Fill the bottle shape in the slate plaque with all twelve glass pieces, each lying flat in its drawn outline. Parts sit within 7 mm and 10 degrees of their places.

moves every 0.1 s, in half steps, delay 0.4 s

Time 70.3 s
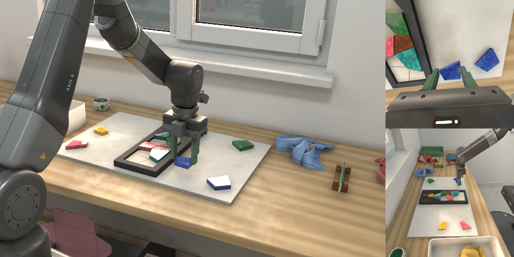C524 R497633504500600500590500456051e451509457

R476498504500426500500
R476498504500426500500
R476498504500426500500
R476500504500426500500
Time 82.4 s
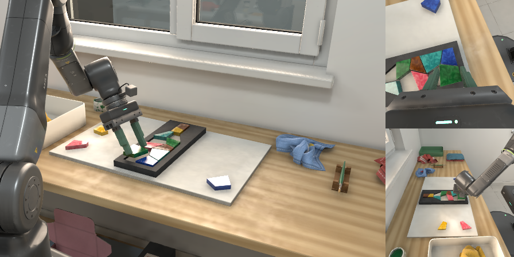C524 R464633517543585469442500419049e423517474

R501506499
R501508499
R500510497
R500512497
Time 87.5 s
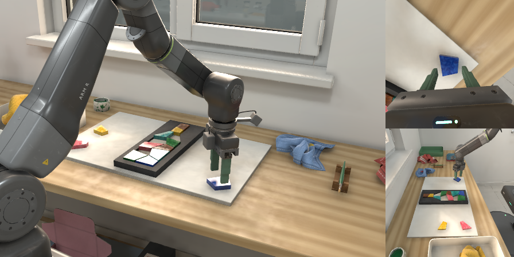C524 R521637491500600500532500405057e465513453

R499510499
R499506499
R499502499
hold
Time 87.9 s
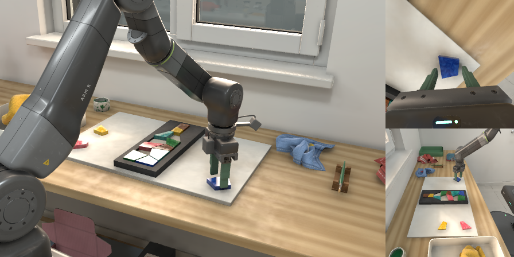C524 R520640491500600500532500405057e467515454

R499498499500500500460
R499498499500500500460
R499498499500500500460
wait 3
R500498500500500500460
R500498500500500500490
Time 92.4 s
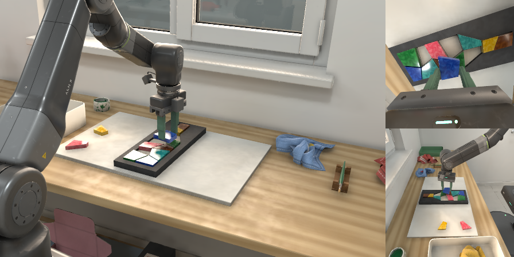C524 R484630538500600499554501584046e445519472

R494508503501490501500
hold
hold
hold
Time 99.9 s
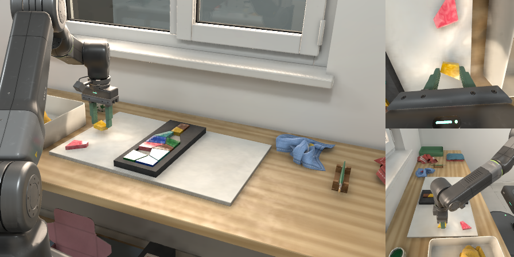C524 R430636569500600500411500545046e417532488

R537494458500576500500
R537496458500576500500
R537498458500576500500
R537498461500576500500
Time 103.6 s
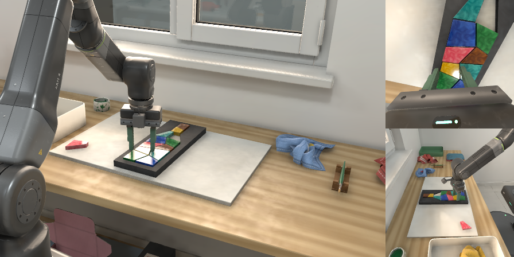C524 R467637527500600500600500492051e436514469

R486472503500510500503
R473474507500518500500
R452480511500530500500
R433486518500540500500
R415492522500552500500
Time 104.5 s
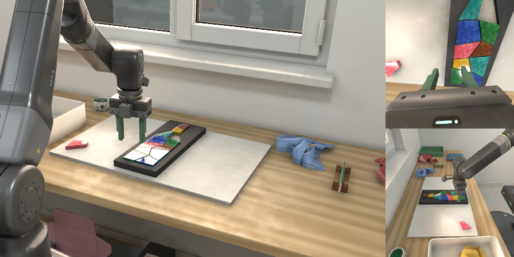C524 R457631530500600500595500470054e430511466

R401504525500564500500
R415510522501554501500
R435518516501542501500
R457524511501530501500
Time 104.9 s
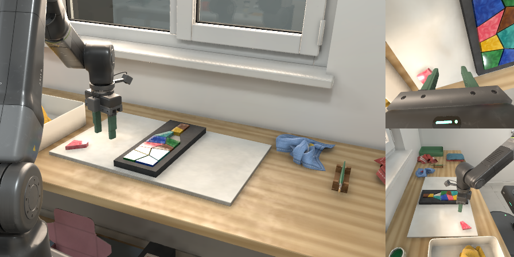C524 R436631537500600500573500431054e420512468

R473524504501518501500
R489514500
R497504500500502500500
R501498499
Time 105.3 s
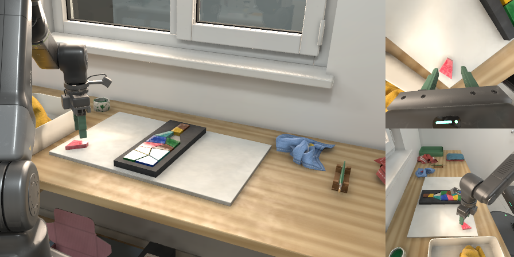C524 R418633542501600500540499408054e411515472

hold
hold
hold
hold
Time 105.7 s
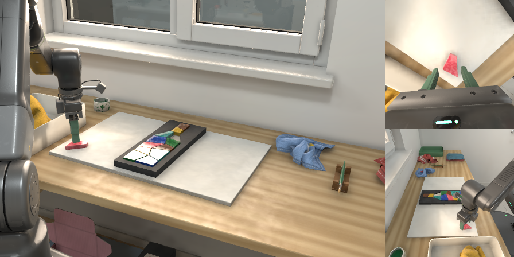C524 R414637543500600500532500405054e409517474

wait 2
R503506497
R503516497
R503520497
R500516497
R500508497
R500504497
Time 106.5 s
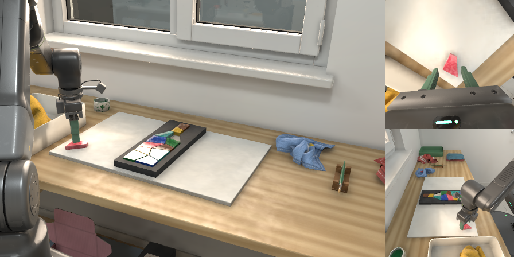C524 R415637543500600500532500405054e409517474

hold
R501500499
R501498499501500501460
R501498499501500501460
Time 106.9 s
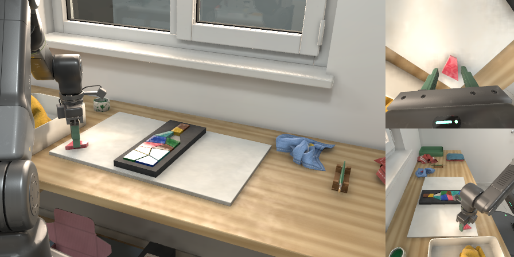C524 R415641543500600500532500405054e408519476

R500498497500500500460
R500498497500500500460
R500498497500500500490
R501498499500500500490
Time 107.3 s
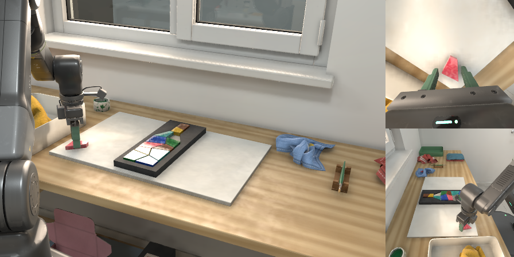C524 R415642543500600500532500405054e409519476

R501498499500500500490
hold
hold
R500498497
hold
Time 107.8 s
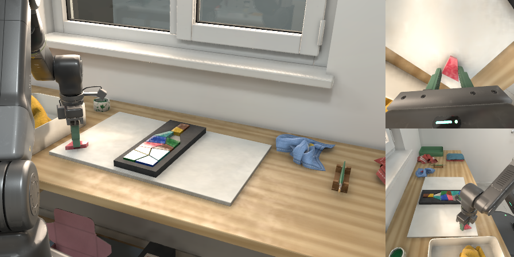C524 R415641543500600500532500405039e409519476

hold
R503480497
R507462499500498500500
R516452502500492500500
R527456502500486500500
R547464505500476500500
R565476506500466500500
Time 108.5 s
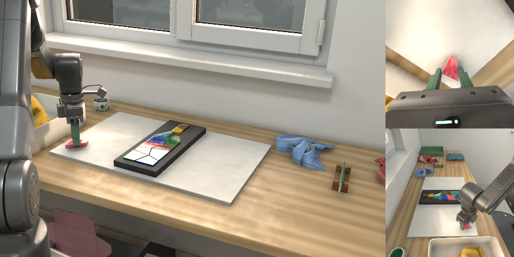C524 R415638543500600500533500406039e409517474

R585486509500458500500
R596490512500452500500
R602496512500450500500
R603498511501448499500
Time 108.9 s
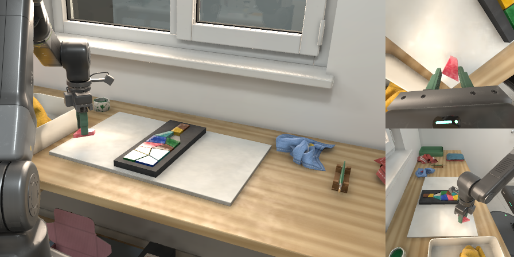C524 R422631544500600500545500411039e412515472

R602498512501448499500
R602496512501448499500
R602498512499448499500
R602498512499448499500
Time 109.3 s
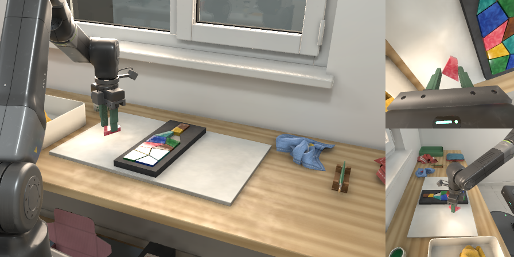C524 R443630547499600500573500432039e422516474

R602500512500448500500
R597502511501450499500
R583506508501456499500
R566510508501466499500
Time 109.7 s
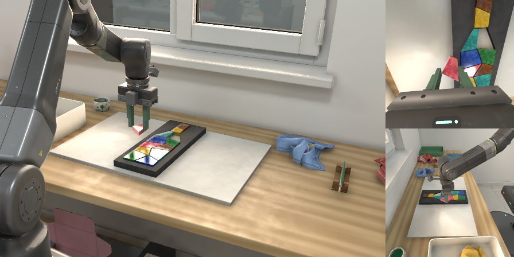C524 R465629549500600499593500464039e433520477

R544516505500476500500
R525516503500486500500
R511508500
R504500499501498499500
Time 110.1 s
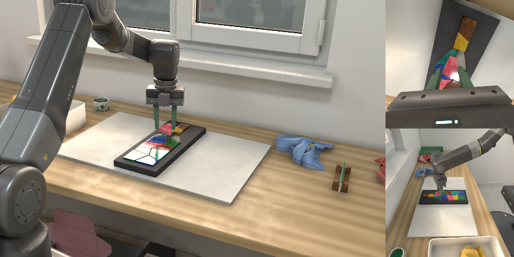C524 R484631551500600500600500498039e444526480

hold
hold
hold
R499498499
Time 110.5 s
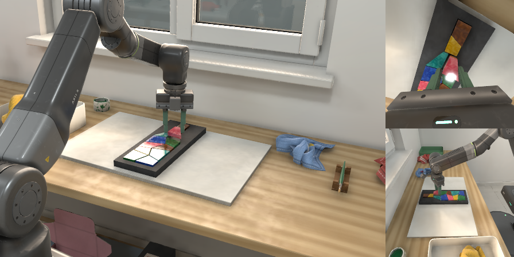C524 R489634552500600500600500507039e448530482

R497498500
hold
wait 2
R499504499
R499508499
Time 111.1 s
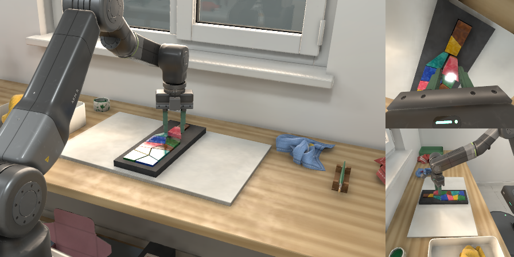C524 R489634552500600500600500507039e447530482

R499510499
R499510499
R499512499
R499510499500500500510
R500504497500500500505
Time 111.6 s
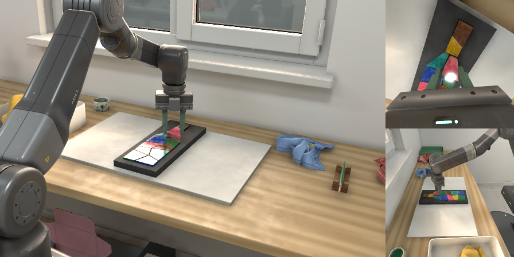C524 R489635552500600500600500507039e447530482

hold
hold
hold
hold
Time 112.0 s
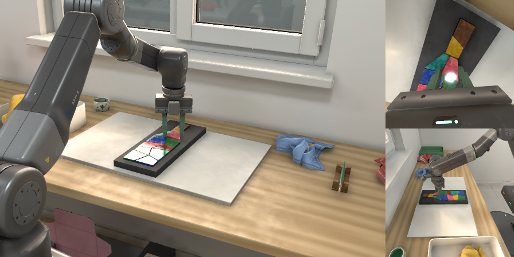C524 R488637552500600500600500507039e448531483

hold
hold
R499490499
R499480496501500499540
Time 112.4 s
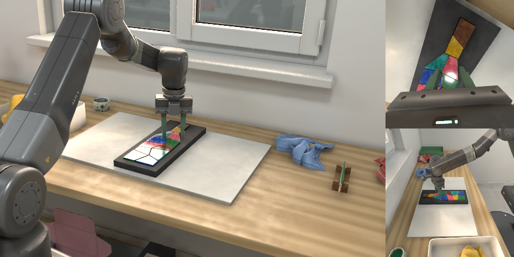C524 R488637552500600500600500507044e448531483

R496464490504500499540
R494454483507500499540
R489440472511500494540
R483432460516500493540
R478428452520500492524
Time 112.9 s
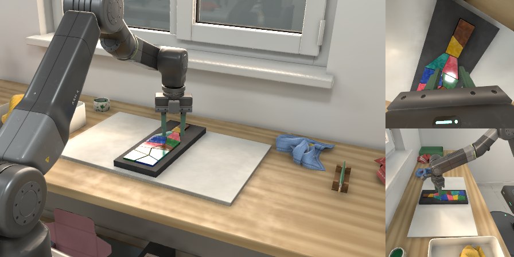C524 R488636552500600500600500507044e447530482

R476428442524500490500
R472428435528500489500
R470430429530500488500
R470438429530500488500
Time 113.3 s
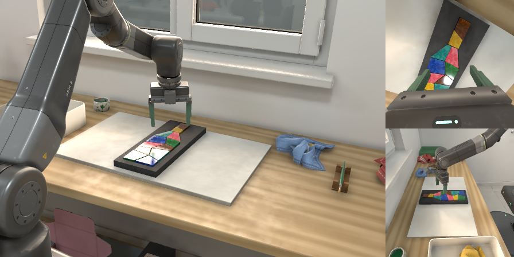C524 R486624547504600508600496507106e443518472

R474448436526500489500
R481462452520500492500
R485474467514500494500
R492486483
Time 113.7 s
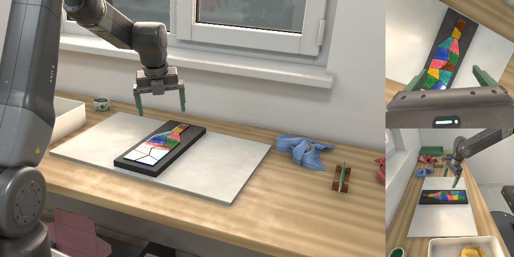C524 R480609534512595528599486505109e435501450

hold
hold
hold
hold
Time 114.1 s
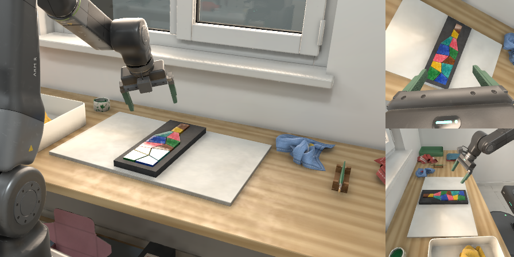C524 R475600523519588543597478502109e428493432

hold
hold
hold
hold
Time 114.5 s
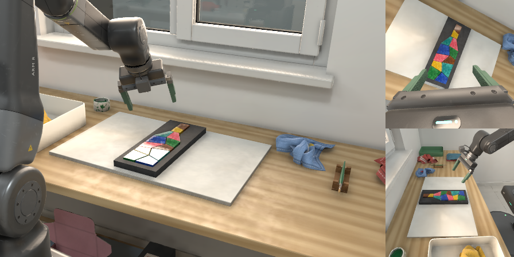C524 R475600523519588543598478502109e429493432

hold
hold
hold
hold
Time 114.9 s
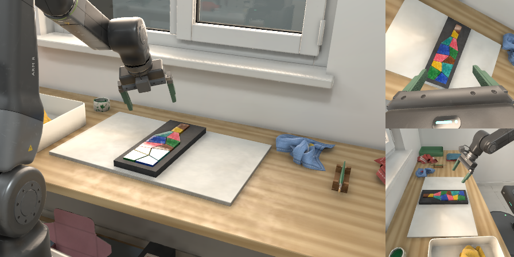C524 R475600523519588543598478502109e429493432

hold
hold
hold
hold
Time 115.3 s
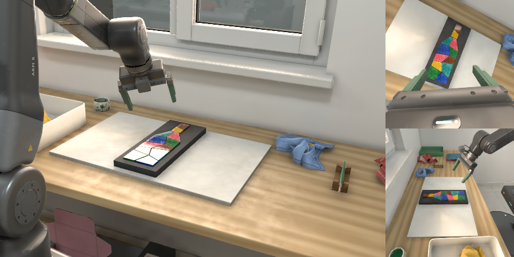C524 R475600523519588543598478502109e429493432

done
